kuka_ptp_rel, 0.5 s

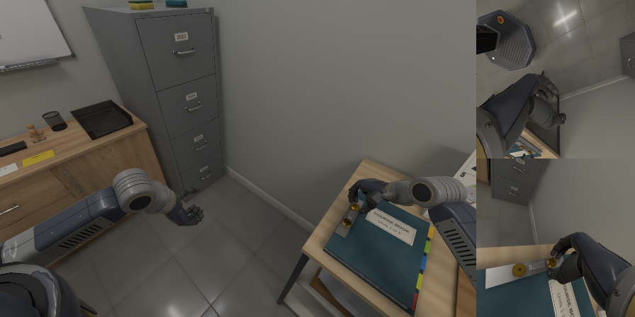R joints 64 59 -72 88 59 -67 -4, 555 -303 61, 1 0 -100, 95 32 0, 27, tips 16 25 125, 24 67 125, 6 67 125, -10 40 66, -22 39 60. L joints 77 66 -92 124 61 -75 -154, 446 217 102, 84 -34 -43, 43 -9 90, 47, tips 15 -16 124, 21 -78 125, 4 -78 125, -13 -78 122, -28 -80 109. Torso joints 527. Base. Camera 115 16 596, 73 14 -66, 19 -98 0

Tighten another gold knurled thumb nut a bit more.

R: PTP_REL {A1 -2.12, A2 3.37, A3 1.40, A4 -8.44, A5 27.94, A6 -12.49, A7 -48.60}
R: GRIP(25.1)
R: SET_thumb({thumb_x -0.1, thumb_y 1.0, thumb_z -0.3})
L: PTP_REL {A1 0.04, A2 -0.08, A3 -0.13, A4 -0.07, A5 -0.10, A6 0.09, A7 -0.07}
L: GRIP(46.8)
